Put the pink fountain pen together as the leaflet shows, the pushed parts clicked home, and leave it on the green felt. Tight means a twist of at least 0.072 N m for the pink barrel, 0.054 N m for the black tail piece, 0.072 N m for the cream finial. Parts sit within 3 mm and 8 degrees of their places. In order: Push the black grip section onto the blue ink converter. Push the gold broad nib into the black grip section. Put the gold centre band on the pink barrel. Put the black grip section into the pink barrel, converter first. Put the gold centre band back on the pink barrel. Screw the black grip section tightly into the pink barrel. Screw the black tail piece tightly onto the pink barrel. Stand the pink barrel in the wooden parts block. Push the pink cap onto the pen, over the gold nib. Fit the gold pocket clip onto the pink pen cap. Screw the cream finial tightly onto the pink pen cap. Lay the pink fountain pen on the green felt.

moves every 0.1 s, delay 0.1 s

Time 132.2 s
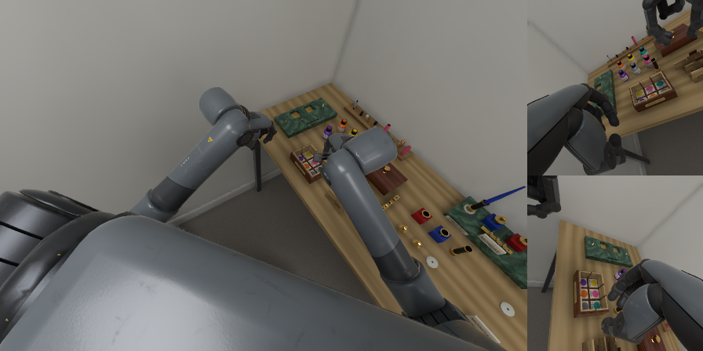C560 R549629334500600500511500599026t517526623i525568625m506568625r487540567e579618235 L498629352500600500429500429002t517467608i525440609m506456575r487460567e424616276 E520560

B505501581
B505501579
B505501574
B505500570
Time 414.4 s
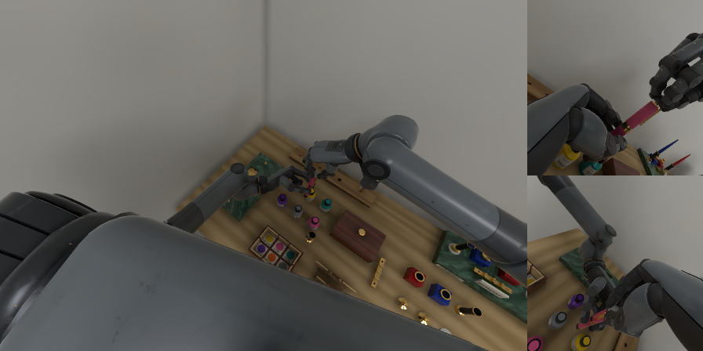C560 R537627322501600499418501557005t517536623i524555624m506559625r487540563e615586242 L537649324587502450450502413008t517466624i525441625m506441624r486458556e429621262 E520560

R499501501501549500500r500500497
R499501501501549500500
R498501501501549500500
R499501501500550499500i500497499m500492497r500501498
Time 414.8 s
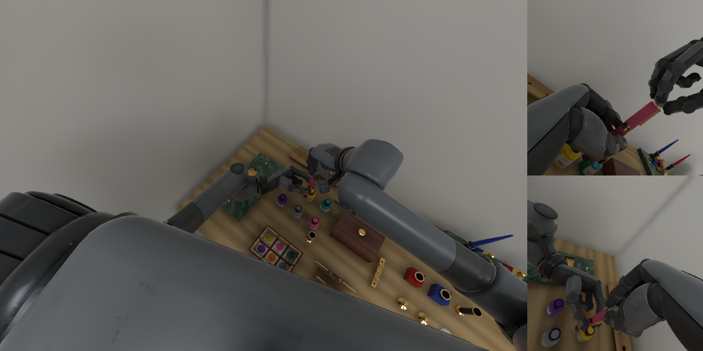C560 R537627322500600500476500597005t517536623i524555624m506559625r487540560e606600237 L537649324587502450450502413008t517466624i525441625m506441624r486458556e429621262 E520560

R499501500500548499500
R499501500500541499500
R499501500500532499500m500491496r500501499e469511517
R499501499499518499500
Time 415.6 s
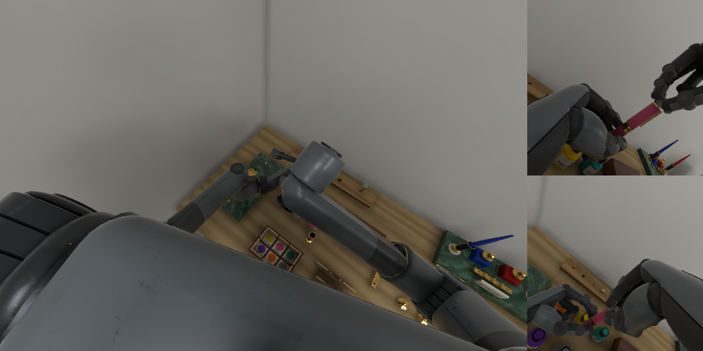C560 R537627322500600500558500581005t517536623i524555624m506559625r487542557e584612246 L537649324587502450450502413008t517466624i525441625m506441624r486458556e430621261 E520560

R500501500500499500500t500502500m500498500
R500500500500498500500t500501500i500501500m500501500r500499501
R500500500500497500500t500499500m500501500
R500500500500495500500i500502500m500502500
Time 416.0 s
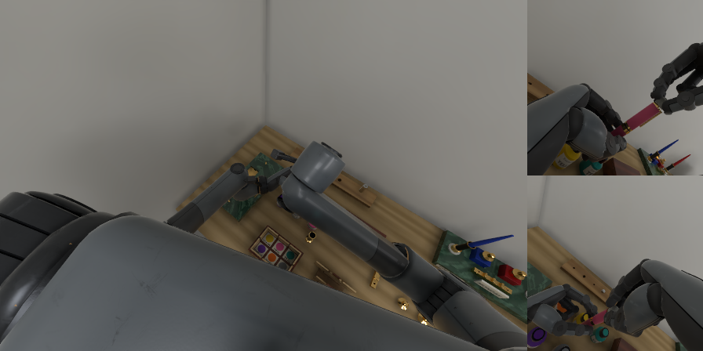C560 R537627322500600500557500582007t517534624i524556624m506560625r486543556e585612246 L537649324587502450450502413008t517466624i525441625m506441624r486458556e430621261 E520560

R500500499500489500500t500498499i500503500m500502500
R500500499500480500500t500494499i501507500m500506499r500500501
R501501499500467500500t500493499i501508500m500507499r500499505
R502500499499455500500t500494501i501507501m500505500r500498506e542477483
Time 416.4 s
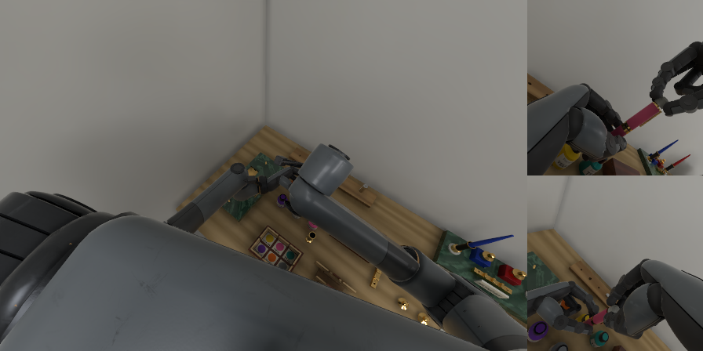C560 R537627322501600500541500591012t517532623i525560624m506563625r487542557e590610243 L537649324587501450450502413008t517466624i525441625m506441624r486458556e430621261 E520560

R502500498499450500500t500497501m500502500r500498506
R502499499500449500500r500500505
R501499499500449501500i500501500m500499500
R501499500500449501500
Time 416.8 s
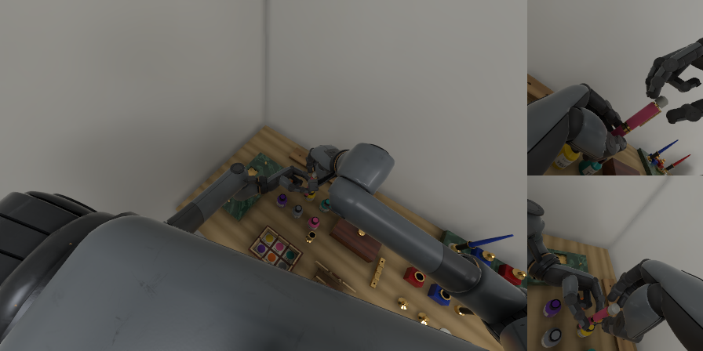C560 R537627321502600500471501596024t517526624i525566625m506568625r487540564e606599238 L537649324587502450450502413008t517466624i525441625m506441624r486458556e429621262 E520560

R501499501500449501500r500500501
R502499501499449501500
R502499501499449500500
R501499501499448500500
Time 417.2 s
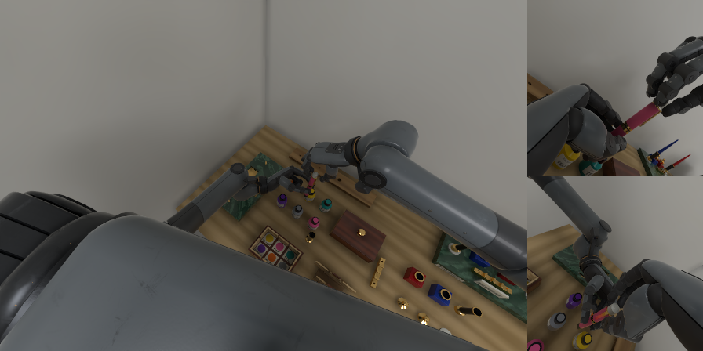C560 R537628321501600500413501549024t517526624i525567625m506567625r487540566e616584244 L537649324587502450450502413008t517466624i525441625m506441624r486458556e429621262 E520560

R499499501499448500500
R499499500499449500500
R499499500499457500500
R499499500499467500500
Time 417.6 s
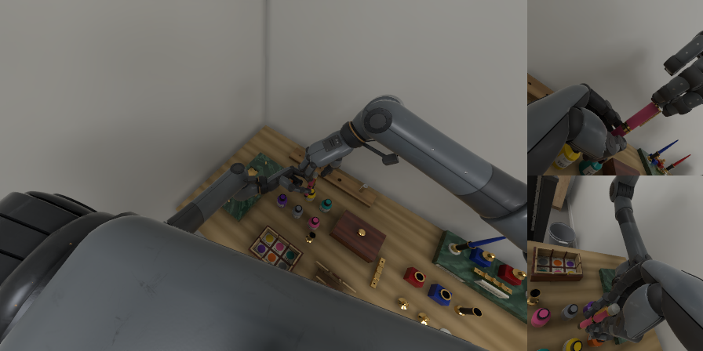C560 R538627321501600501403501474024t517526624i525567625m506567625r487540566e611578259 L537649324587501450450502413008t517466624i525441625m506441624r486458556e429621261 E520560

R500500500499482500500
R500500499499494500500
hold
hold
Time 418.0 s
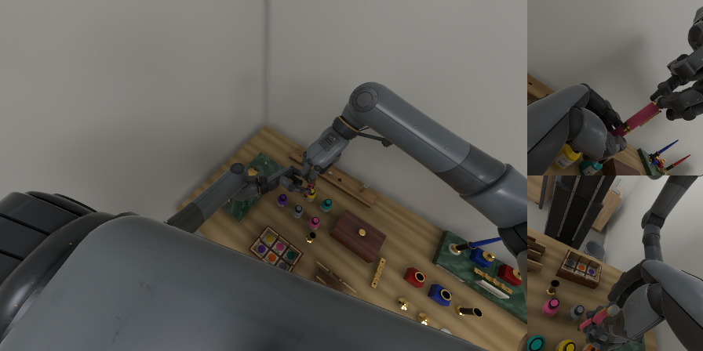C560 R538627321500600500416500446024t517526624i525567625m506567625r487540566e606578266 L537649324587501450450502413008t517466624i525441625m506441624r486458556e430621261 E520560

hold
hold
R500499501t500506500i500495500m500495500
R500498501
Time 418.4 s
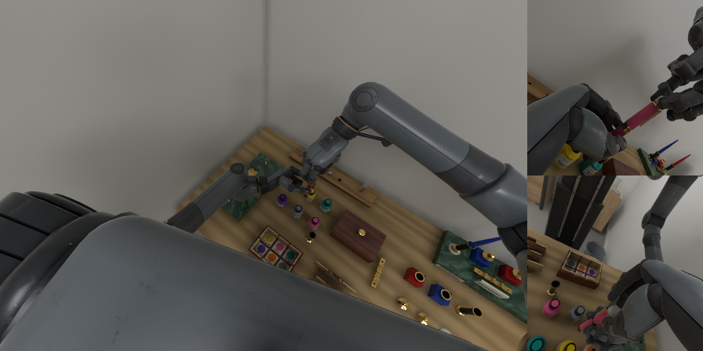C560 R538627322500600500416500446024t517526624i525567625m506567625r487540566e606578266 L537649324587501450450502413008t517466624i525441625m506441624r486458556e430621261 E520560

R500499500501500500500m500495500
Rt500505500i500495500m500495500
Rt500505500i500495500m500495500
R500499500500501500500t500505500i500495500m500495500
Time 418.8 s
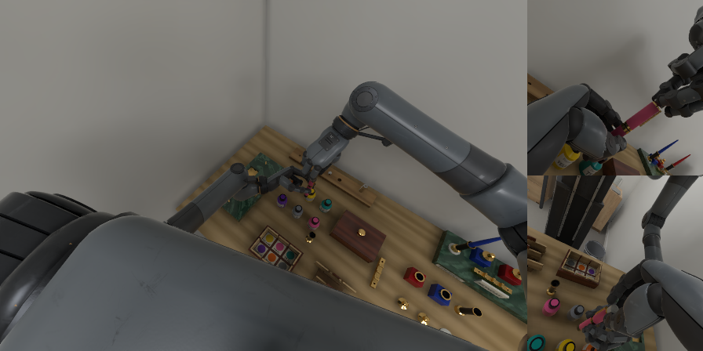C560 R538627322500600501416501446011t517533624i525561625m506561625r487540566e606577266 L537649324587501450450502413008t517466624i525441625m506441624r486458556e430621262 E520560

R500499500500505500500t500500499i499495500m500499500
R500500500500510500500t500504499i500498500m500498499
R500500499500519500500t501509497i500497499m500496498r500500499
R500500499500528500500t502514496i500496498m500494497r500500497
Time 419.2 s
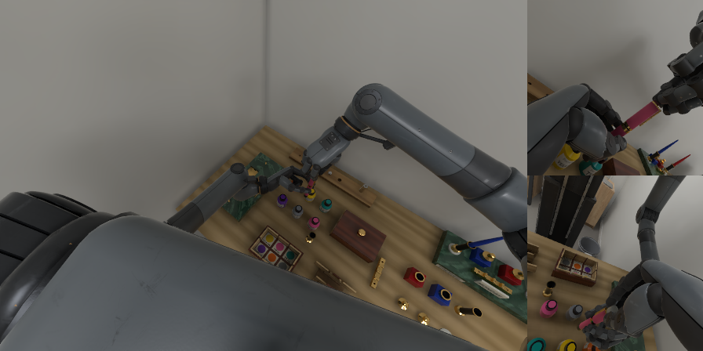C560 R538627322501600500410501456008t516533624i524558625m506559625r487540566e607578264 L537649324587501450450502413008t517466624i525441625m506441624r486458556e430621261 E520560

R500500499500537500500t502511497m500495498
R500500500501545500500m500494497r500500497
R499500500501548501500t501511496i500495498r500500497
R499500499501548501500t501513496m500493497
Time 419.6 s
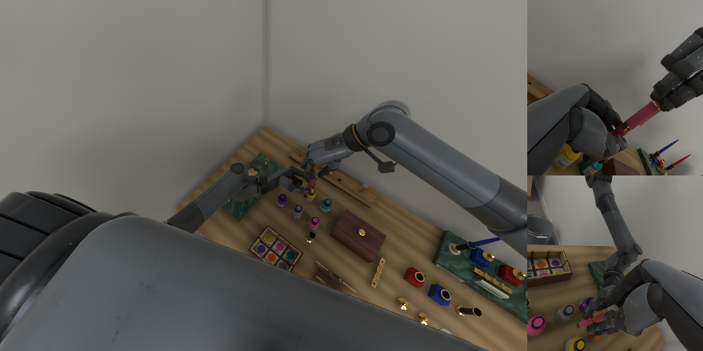C560 R538627322502600500401502514006t517536624i524558625m506559625r487540563e614579253 L537649324587501450450502413008t517466624i525441625m506441624r486458556e429621261 E520560

R499501499501548501500i500494498r500500497e503517470
R498501500501549501500r500500497
R498500500501549500500
R499501500501549500500r500501497
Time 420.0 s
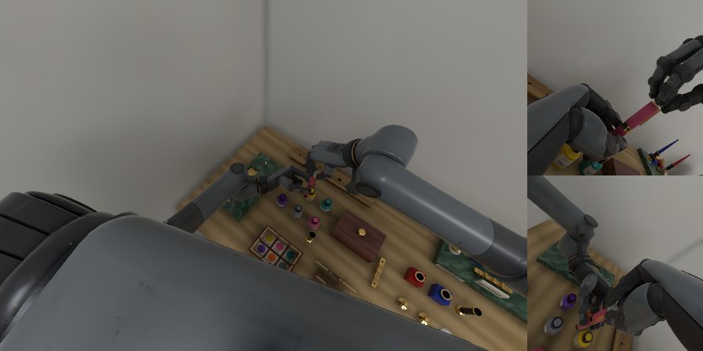C560 R537627322501600500436500577006t517536623i524558624m506559625r487541559e615586241 L537649324587502450450502413008t517466624i525441625m506441624r486458556e429621262 E520560

R498501501501549500500
R499501501500549500500
R499501501500549500500
R499501501500547499500r500502499
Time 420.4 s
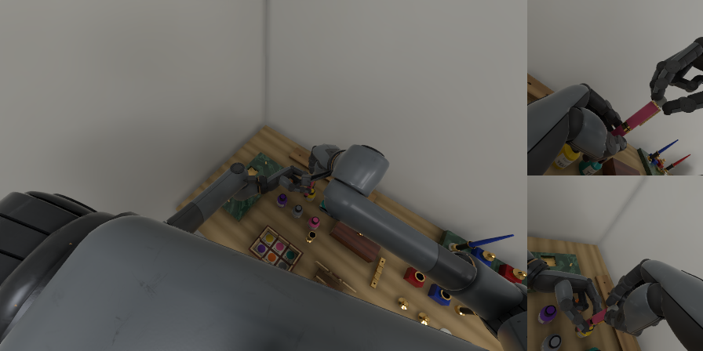C560 R537627322499600500504500600006t517536623i524558624m506559625r487541557e604601239 L537649324587502450450502413008t517466624i525441625m506441624r486458556e429621262 E520560

R499501500500542499500
R499501500500533499500
R499501499499518499500
R500500499499506499500
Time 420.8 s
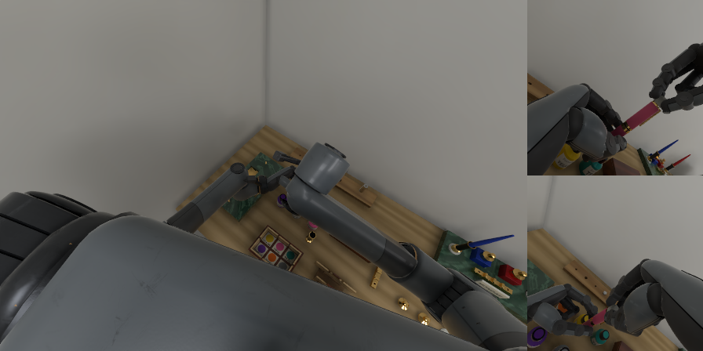C560 R537627322500600501557499583006t517536623i524558625m506559625r486543556e588610246 L537649324587501450450502413008t517466624i525441625m506441624r486458556e430621261 E520560

hold
hold
R499501500500498500500t501509497i500496498m500495497
R499501500500497500500t500503499i500499499m500498499
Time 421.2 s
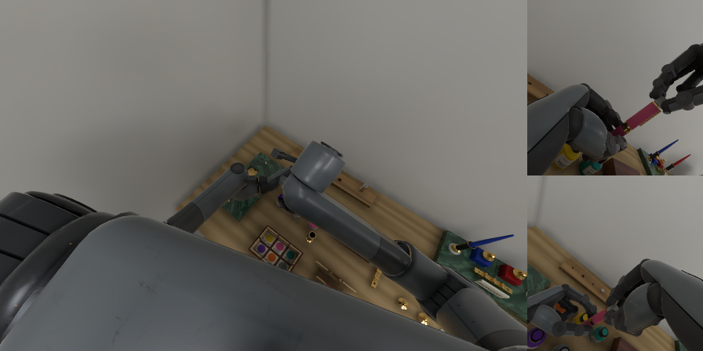C560 R537627322500600501558499581006t517536623i524558625m506559625r486543556e586611247 L537649324587502450450502413008t517466624i525441625m506441624r486458556e429621262 E520560

R500500500500497500500t500499500i500501500m500501500
R501500500500495500500t500499500i500501500m500501500
R501500500500489499500t500498500i500502500m500502500
R501500499500481499500t500498500i500502500m500503500
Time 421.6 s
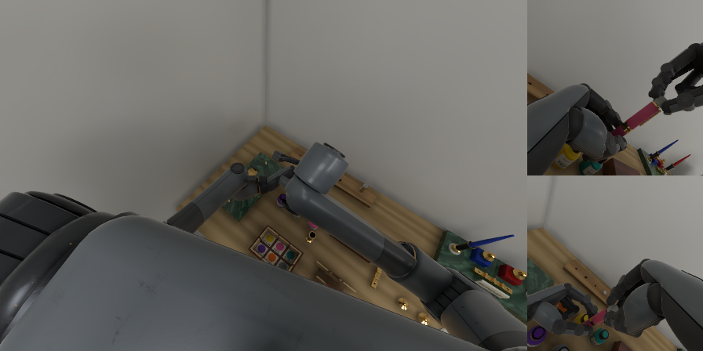C560 R537627322500600501552499585009t517534624i525559624m506560625r486543556e588610246 L537649324587501450450502413008t517466624i525441625m506441624r486458556e429621261 E520560

R501501499499467500500t500494500i501506500m500506500r500499502e533483485
R501501499499455500500t500492500i501507500m500507500r500498505
R502500499500449500500t500494500m500505500r500497506
R502499499500448501500t500497500m500502500r500498507
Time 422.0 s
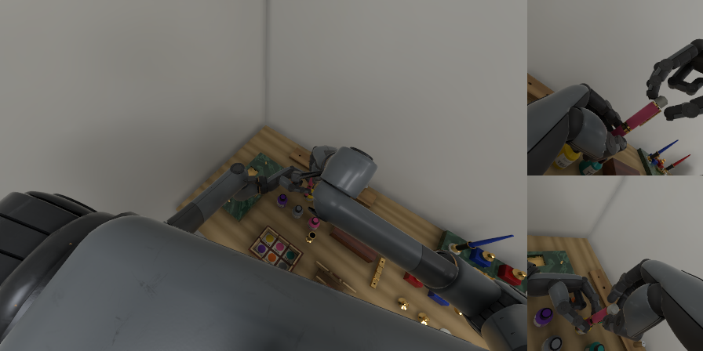C560 R537628322502600500500500600021t517528624i525565624m506566625r487542559e600604241 L537649324587501450450502413008t517466624i525441625m506441624r486458556e430621262 E520560

R501498499499448501500r500499505
R501498500499449500500r500500504
R501499501500449500500
R501499501500449501500
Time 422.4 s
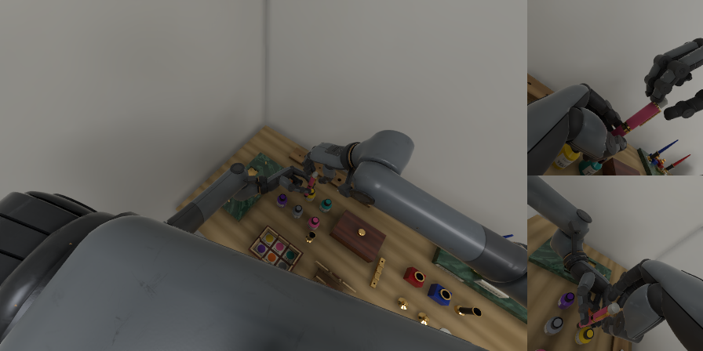C560 R537628321502600500430502571025t517526624i525567624m506567625r487540566e614588239 L537649324587501450450502413008t517466624i525441625m506441624r486458556e430621262 E520560

R501499501499449501500r500500501
R501499501499448500500
R499499501499448500500
R499498501498449500500
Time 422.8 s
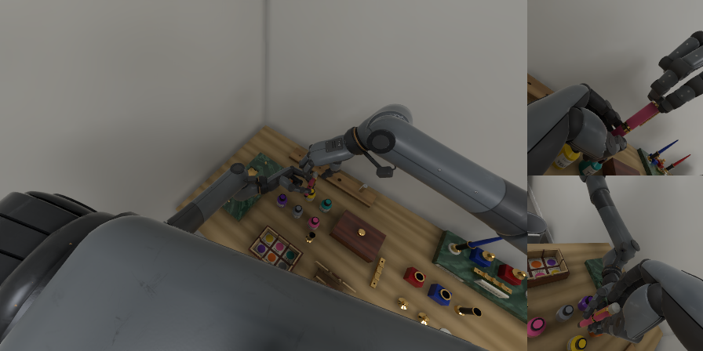C560 R538628322502600501400502501025t517526624i525567624m506567625r487540567e615577252 L537649324587502450450502413008t517466624i525441625m506441624r486458556e429621262 E520560

R499498500498457500500
R499499499499468500500
R499500499500481500500
Lt502479492i499513495m500509495
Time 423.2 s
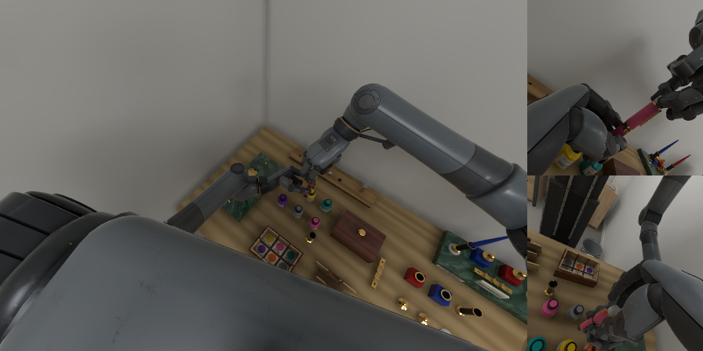C560 R538628321500600500415501447025t517526624i525567624m506567625r487540567e607576265 L537649324587501450450502413008t517466624i525441625m506441624r486458556e430621261 E520560

hold
hold
hold
R500499500t500503500i500498500m500497500
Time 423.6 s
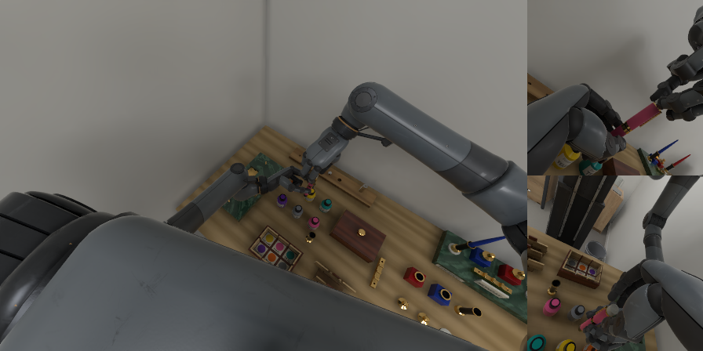C560 R538628322500600500416501445025t517526624i525567624m506567625r487540567e606576267 L537649324587502450450502413008t516466624i525441625m506441624r486458556e429621262 E520560

R500498499t500505500i500496500m500495500
Rt500505500m500495500
Rt500505500i500496500m500495500
Rt500504500i500496500m500495500
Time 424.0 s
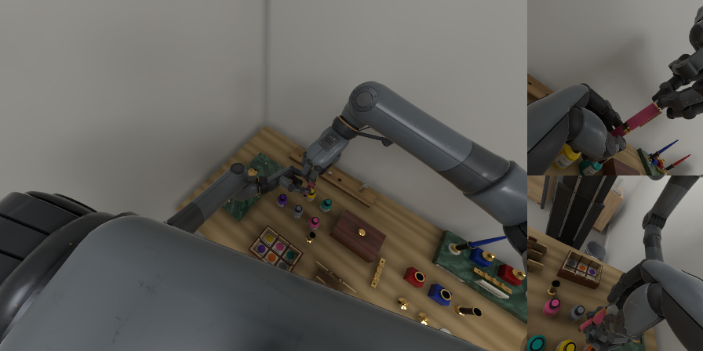C560 R538627321501600500416501445016t517531624i525564624m506563625r487540567e606576267 L537649324587501450450502413008t516466624i525442625m506441624r486458556e430621262 E520560

R500500500500501500500t500504500i500496500m500495500
R500500500500505500500t500504500i500496500m500495500
R500500500500510500500t500500499i500496500m500499500
R500500499500519500500i500496500
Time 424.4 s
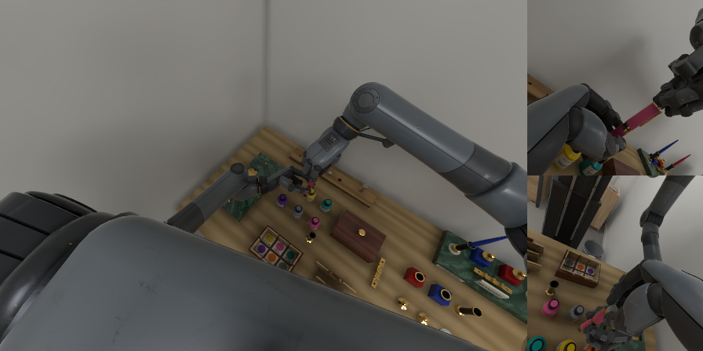C560 R538627321501600500414501450009t517534624i525560625m506558625r487540567e607576266 L537649324587501450450502413008t516466624i525441625m506441624r486458556e430621261 E520560

R500500499500528500500t500505499i500499500m500497499
R500500499500537500500t501511498i500499499m500494498r500500498
R500500500500545501500t502515496i500497498m500492496r500500497
R500501500501548501500t502515496i500495498m500492496
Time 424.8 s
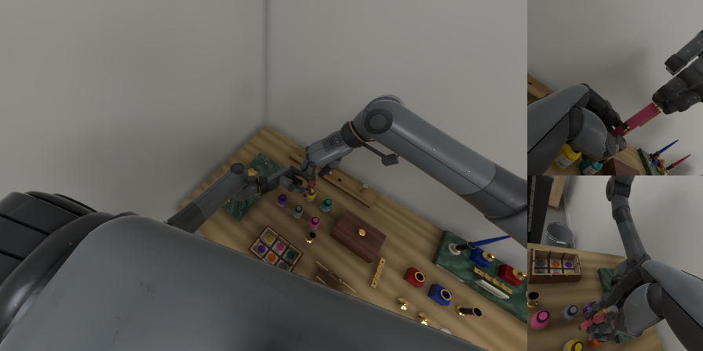C560 R538627321501600500400501495007t517535624i525559625m506558625r487540566e612577257 L537649324587501450450502413008t516466623i525441625m506441624r486458556e430621261 E520560

R499501499501549500500t502513496r500500497
R498501499501548500500t501512496r500500497
R498501500501548501500e496525476
R498501500501549500500r500500497
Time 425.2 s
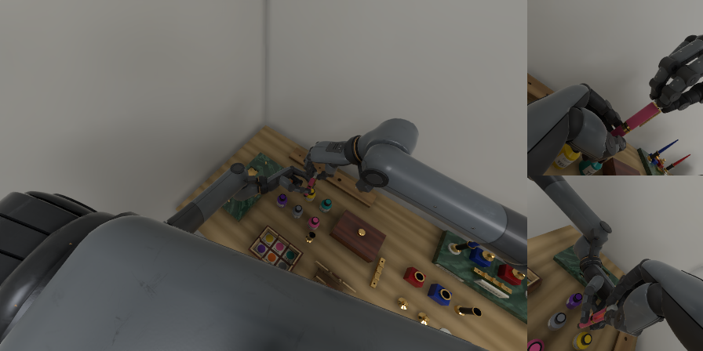C560 R537627321501600500422501563006t517536623i525558624m506558625r487540562e617580244 L537649324587502450450502413008t516466623i525441625m506441624r486458556e429621262 E520560

R499501500501549500500
R499501501501549500500
R499501501500550499500r500501497
R499502501500550499500
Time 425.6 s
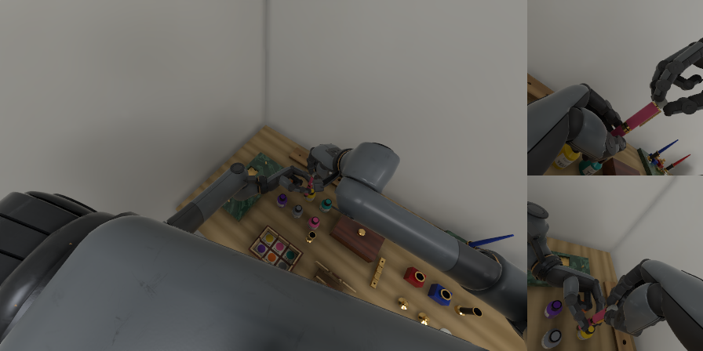C560 R537627322500600500485500599006t517536623i525558624m506558625r487540560e610595239 L537649324587502450450502413008t516466623i525441625m506441624r486458556e429621262 E520560

R499502501500548499500
R499501500500541499500
R499501499500532499500t500512496r500501499
R500501499500518499500
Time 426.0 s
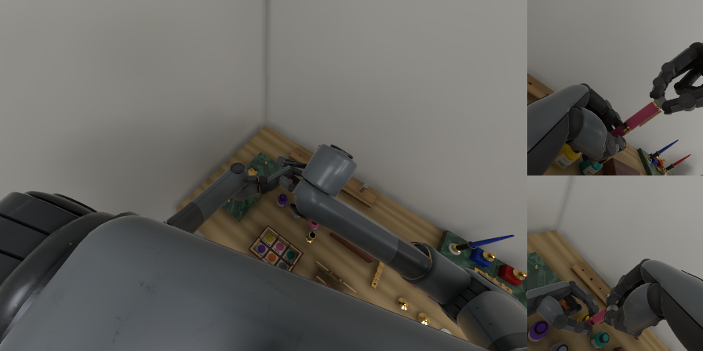C560 R537627322499600501549500587006t517536623i525558624m506558625r487541557e593607246 L537649324587501450450502413008t516466623i525441625m506441624r486458556e430621261 E520560

R501501500499506499500 Lt504479492
R501501500499501499500
hold
Rt500509497i500496498m500494497
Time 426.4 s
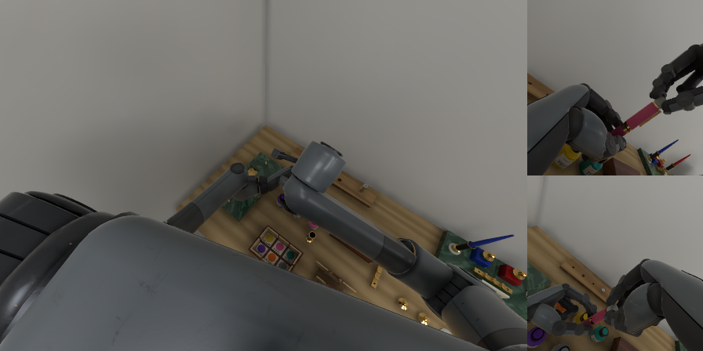C560 R537627322500600500558500581006t517536623i525558624m506558625r486542556e588609248 L537649324587502450450502413008t517466623i525441625m506441624r486458556e429621262 E520560

R499500500500499500500t500503499i500499499m500498499
R500500500500498500500t500499500i500501500m500501500
R501501500500497500500t500499500i500502500m500501500
R501501499500495500500t500498500m500502500
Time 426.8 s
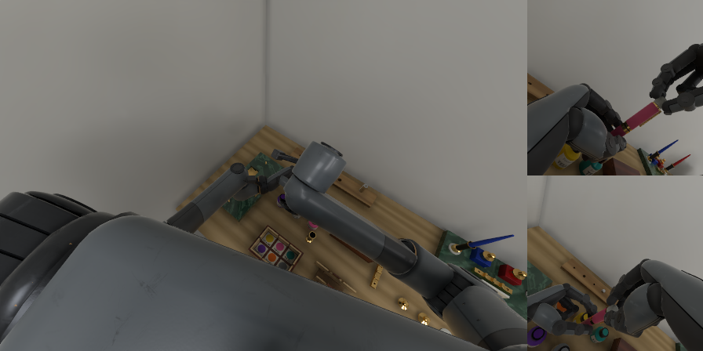C560 R537627322500600500556500583008t517535623i525559624m506559625r486542556e588609248 L537649324587501450450502413008t517466623i525441625m506441624r486458556e430621261 E520560

R500500499500488500500t500498500i500503500m500502500e514493496
R500500499500480500500t500494500i501506501m500507500r500499502
R501500500500467500500t500493500i501508501m500508500r500499505
R502500499500455500500i500505500m500506499r500499505
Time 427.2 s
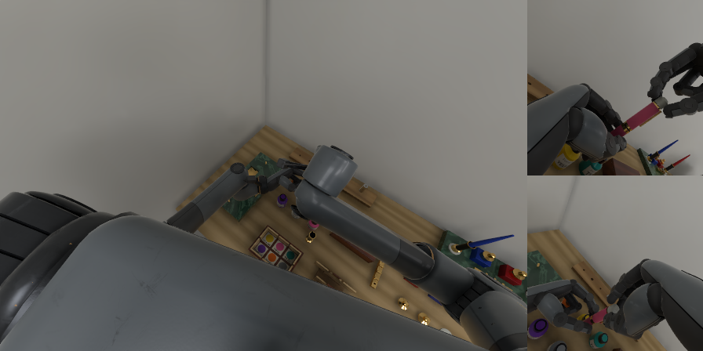C560 R537627322501600500535500594016t517531624i525564624m506563625r487542557e594607246 L537649324587501450450502413008t517466623i525441625m506441624r486458556e430621261 E520560

R502499499500450500500t500497500i500502500m500502500r500499506e541467482
R502499499499449500500r500499505
R501499500500449500500r500499505
R501499500500449501500
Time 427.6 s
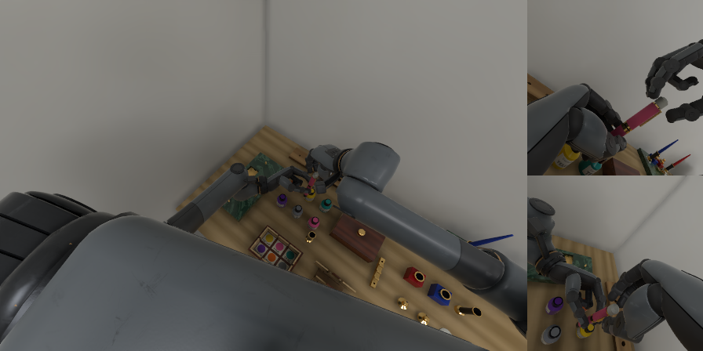C560 R537628321502600499462501592024t517527623i525567625m506567625r487540564e610594239 L537649324587502450450502413008t517466623i525441625m506441624r486458556e429621262 E520560

R501499501499449501500
R501498501499449501500
R501498501500449501500
R500499501500449500500
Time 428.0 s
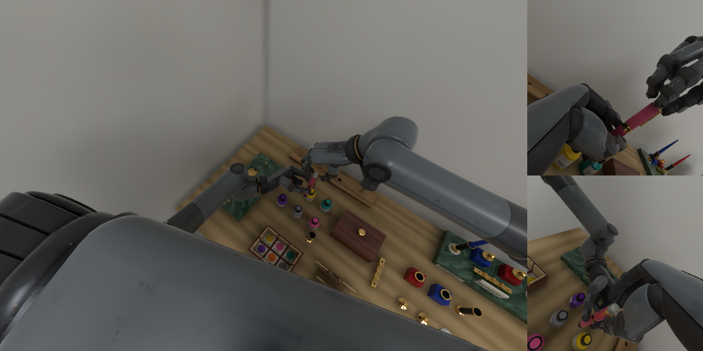C560 R538628321501600500408501540024t517526623i525567625m506567625r487540567e618578245 L537649324587501450450502413008t517466623i525441625m506441624r486458556e429621262 E520560

R499499500499448500500
R499498500499449500500
R499498500499457500500
R499499500499467499500
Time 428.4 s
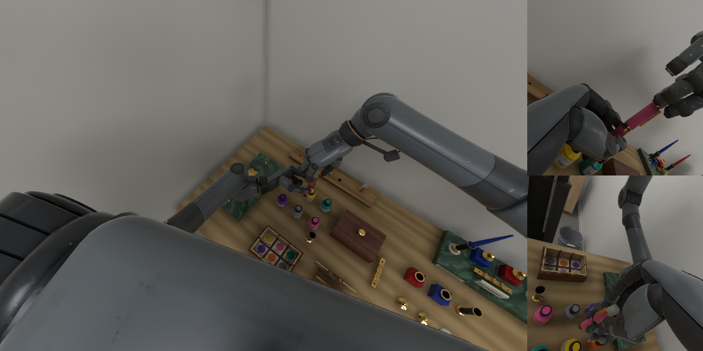C560 R538627321500600501406501466024t517526623i525567625m506567625r487540567e612574260 L537649324587501450450502413008t517466623i525441625m506441624r486458556e430621261 E520560

R500500499499482499500
R500500499499494500500
hold
hold
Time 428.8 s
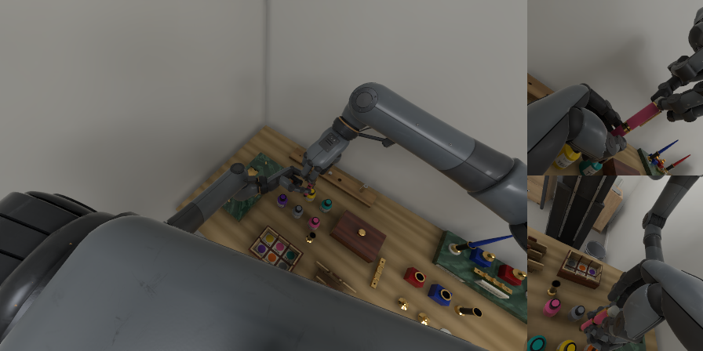C560 R538627321500600500416500445024t517526623i525567625m506567625r487540567e607574267 L537649324587501450450502413008t517466623i525441625m506441624r486458556e430621261 E520560

hold
hold
R500499500t500505500i500495500m500494500
hold
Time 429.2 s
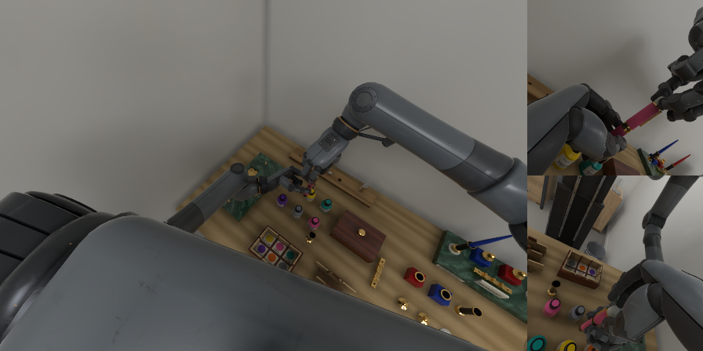C560 R538627321500600500416500446024t517526623i525567625m506567625r487540567e607574267 L537649324587501450450502413008t517466623i525441625m506441624r486458556e430621261 E520560

R500499500i500495500m500494500
Rt500504500i500495500m500494499
Rt500504500i500495500m500494500
R500500500501501500500t500504500i499495500m500494500
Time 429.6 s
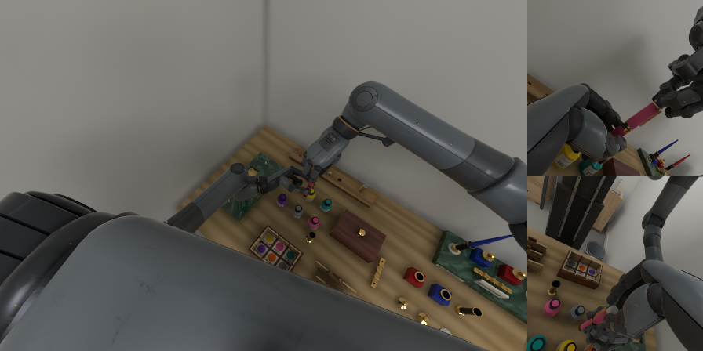C560 R538627321500600500416500446012t517532624i525561625m506559625r487540567e607574267 L537649324587501450450502413008t517466623i525441625m506441624r486458556e429621262 E520560

R500500500501505500500t500499500i499494500m500500499
R500500500500511500500i499494500m500501499 Lm500508497
R500500500500519500500t500503499i500499499m500497499
R500500499500527500500t501509498i500499499m500494499r500500499
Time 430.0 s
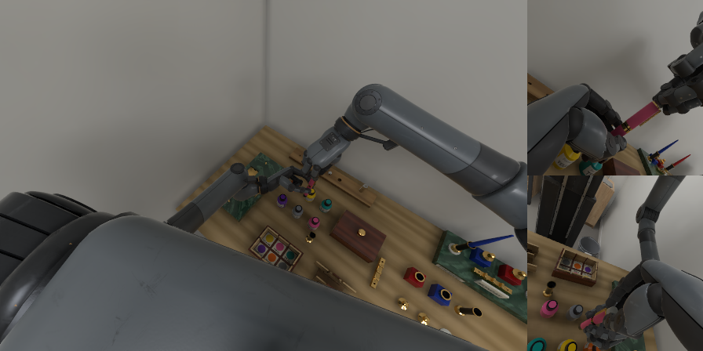C560 R538627322501600501410501456010t516531624i524555625m506558624r487540567e609574265 L537649324587501450450502413008t517466623i525441625m506441624r486458556e430621261 E520560

R500500499500537500500t501511498i500499499r500500497
R500500499501545501500t502511497i500497499m500494498
R500500499501548501500t501511497i500495498m500493497r500500497
R499501499501549501500t501512497r500500497
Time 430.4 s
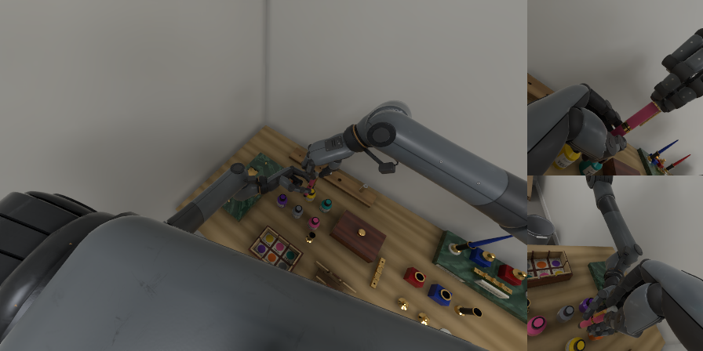C560 R538627321501600500401501514006t517534624i524556625m506557625r487540564e615575254 L537649324587502450450502413008t517466623i525441625m506441624r486458556e429621261 E520560

R498501500501549501500t501513496i500494498m500492496r500500497
R498501500501548501500m500491496r500500497e496526476
R499501500501548500500r500500497
R499501500501549500500
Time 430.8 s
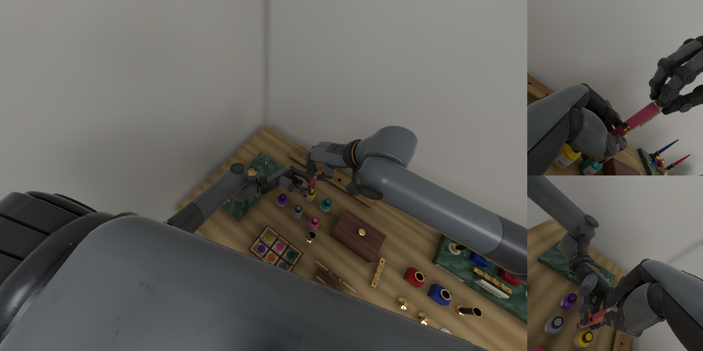C560 R537627321501600500436500576006t517534624i524556625m506557625r487540560e618581242 L537649324587502450450502413008t517466623i525441625m506441624r486458556e429621262 E520560

R499501500501549500500r500501498
R499501501500550500500
R499502501500549500500
R499501501500548499500r500501499
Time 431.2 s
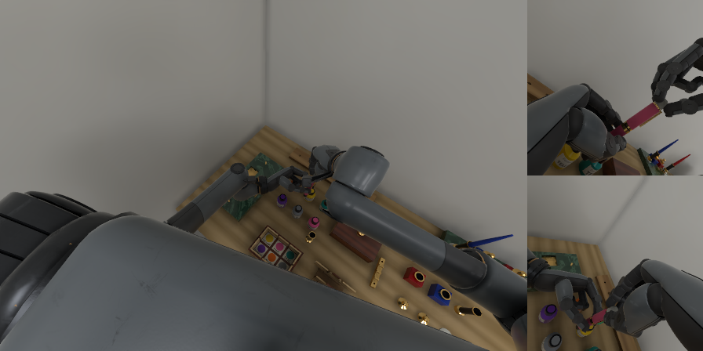C560 R537627322499600500504500600005t517534624i524556625m506557625r487541558e607597241 L537649324587502450450502413008t517466623i525441625m506441624r486458556e429621262 E520560

R499501500500541499500
R499501500500532499500e469515518
R500501499500519499500r500501499
hold
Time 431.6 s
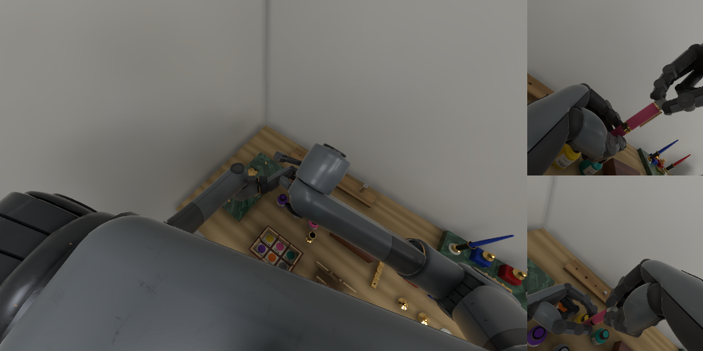C560 R537627322500600501556499583005t517534624i524556625m506557625r487542557e592607248 L537649324587501450450502413008t517466623i525441625m506441624r486458556e430621261 E520560

hold
R500501500
hold
Rt500506498i500497499m500495498
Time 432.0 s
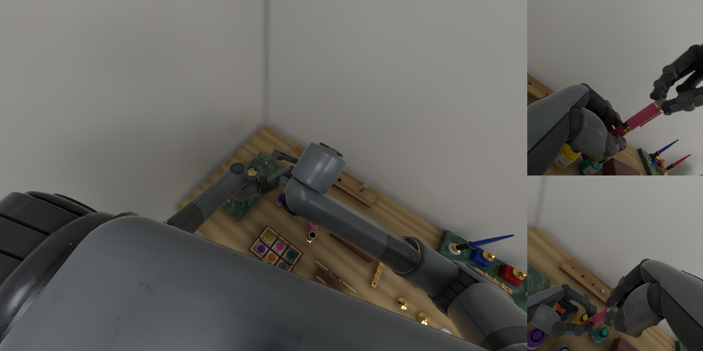C560 R537627322500600501558499581005t517534624i524556625m506557625r486543557e590608249 L537649324587502450450502413008t517466623i525441625m506441624r486458556e429621262 E520560

R500500500500499500500t500499500i500499500m500499500
R500500500500497500500i500501500m500501500
R500501499500496500500t500499500i500502500m500502500
R500501499500492500500t500499500i500503500m500503500
